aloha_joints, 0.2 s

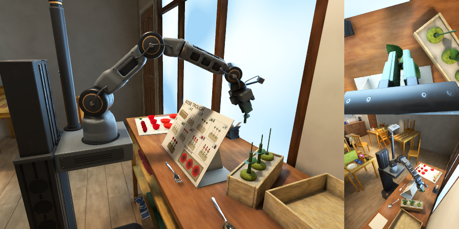R joints 19 41 73 14 38 155, 678 -179 269, 50 -1 -87, -4 -100 -1, 10. Torso joints 577. Base. Camera 59 -864 500, 34 89 -28, 93 -36 0
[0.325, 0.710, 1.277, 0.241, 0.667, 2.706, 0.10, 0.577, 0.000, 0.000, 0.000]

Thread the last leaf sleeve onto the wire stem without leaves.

[0.406, 0.773, 1.123, 0.198, 0.748, 2.761, 0.00, 0.577, 0.000, 0.000, 0.000]
